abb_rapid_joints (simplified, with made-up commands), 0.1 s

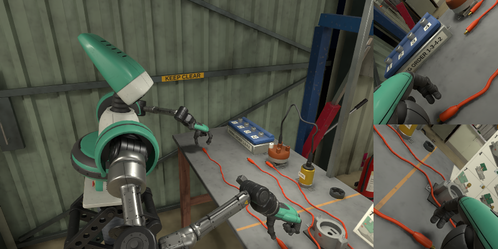R joints -16 68 29 115 59 -61 15, 478 -445 60, 6 -6 -100, 100 0 6, 41, tips 15 19 124, 23 76 125, 7 74 125, -10 40 66, -21 39 59. L joints 58 66 -57 133 36 -80 60, 476 207 62, 8 10 -99, -100 2 -8, 42, tips 15 -18 124, 23 -75 125, 6 -75 125, -10 -40 66, -22 -39 59. Torso joints 208. Base. Camera 31 -903 673, 28 88 -39, 95 -31 -3
T_ROB_R: MoveAbsJ [-16.3,67.8,28.9,115.4,59.0,-60.7,14.9], v10, fine, tool0;
T_ROB_R: g_MoveTo 41.3;
T_ROB_R: Set_thumb [15.1,18.8,124.3];
T_ROB_R: Set_index [23.4,75.6,125.0];
T_ROB_R: Set_middle [6.6,74.4,125.1];
T_ROB_R: Set_ring [-9.8,40.1,66.0];
T_ROB_R: Set_little [-21.1,39.4,59.1];
T_ROB_L: MoveAbsJ [58.2,65.8,-57.0,132.7,36.0,-80.1,59.7], v10, fine, tool0;
T_ROB_L: g_MoveTo 41.6;
T_ROB_L: Set_thumb [14.9,-18.3,124.2];
T_ROB_L: Set_index [23.3,-75.0,125.2];
T_ROB_L: Set_middle [6.2,-74.7,125.2];
T_ROB_L: Set_ring [-10.1,-40.5,66.2];
T_ROB_L: Set_little [-21.6,-39.2,59.3];
Set_torso [207.8];
Set_base [0.0,0.0,0.0];

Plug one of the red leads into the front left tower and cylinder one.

T_ROB_R: MoveAbsJ [-15.9,67.9,24.5,113.4,56.7,-56.8,16.0], v200, fine, tool0;
T_ROB_R: g_MoveTo 33.9;
T_ROB_R: Set_thumb [15.1,22.7,124.3];
T_ROB_R: Set_index [23.4,71.6,125.0];
T_ROB_R: Set_middle [6.6,69.4,125.1];
T_ROB_R: Set_ring [-9.9,40.1,65.4];
T_ROB_R: Set_little [-21.5,39.5,58.7];
T_ROB_L: MoveAbsJ [57.4,64.6,-60.6,129.6,32.4,-76.8,60.7], v200, fine, tool0;
T_ROB_L: g_MoveTo 34.1;
T_ROB_L: Set_thumb [14.9,-22.3,124.2];
T_ROB_L: Set_index [23.3,-71.0,125.2];
T_ROB_L: Set_middle [6.2,-69.7,125.2];
T_ROB_L: Set_ring [-10.1,-40.5,66.4];
T_ROB_L: Set_little [-21.4,-39.2,59.3];
